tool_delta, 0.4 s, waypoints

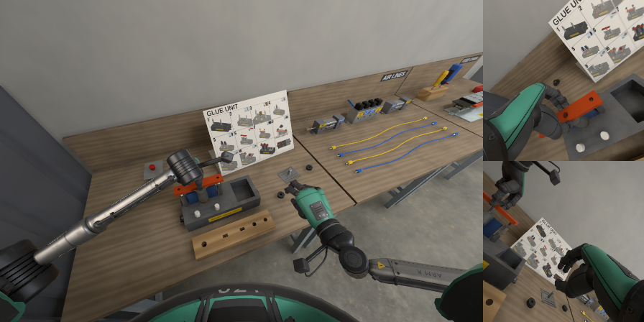R 157 473 288, -13 71 69, -33 -69 64, 19, tips 15 30 124, 24 64 125, 6 64 125, -10 40 66, -22 39 59. L -144 484 348, 2 100 0, 38 -1 -93, 25, tips 14 -24 124, 24 -64 126, 6 -64 125, -10 -43 56, -22 -42 51. Base. Head -2 47. Camera 657, 0 74 68, 100 0 0

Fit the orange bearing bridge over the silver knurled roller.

R500500500500500500501r500500500l500500500 L500500505500500500485t501482495i499510497m500508497r500500500l500500500 B500500500
